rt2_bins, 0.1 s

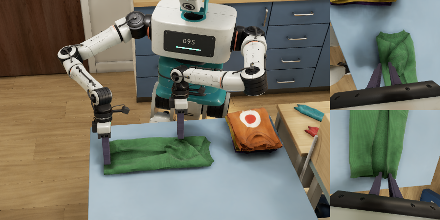R 530 -232 848, 32 12 -94, 89 32 34, 22. L 337 18 861, 28 10 -96, 93 24 29, 24. Base. Camera 1519 205 2037, -74 -16 -66, -23 97 2

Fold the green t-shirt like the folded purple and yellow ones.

0 124 126 129 127 130 129 211 126 127 130 128 128 128 206 128 128 128
